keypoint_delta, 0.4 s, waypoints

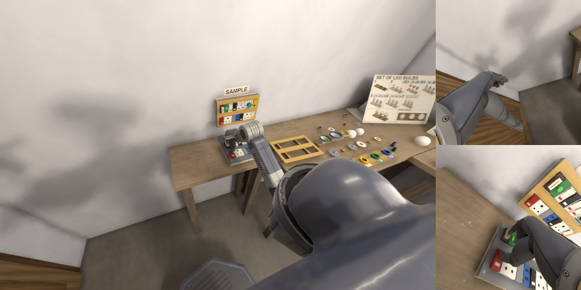R 62 524 526, -3 100 8, -34 -8 94, 28, tips 15 20 124, 13 83 125, 7 44 74, -10 40 66, -22 39 60. L -467 273 32, 0 100 0, 57 0 -82, 96, tips 15 12 123, 21 -106 124, 4 -106 125, -13 -107 122, -28 -104 102. Base. Head -35 45. Camera 587, 0 70 72, 100 0 0

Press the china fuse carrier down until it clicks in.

R499525505501497497512505468t500500500i503478499m500500500r500501500l500500499 L501499504500501499500501499 B500500500
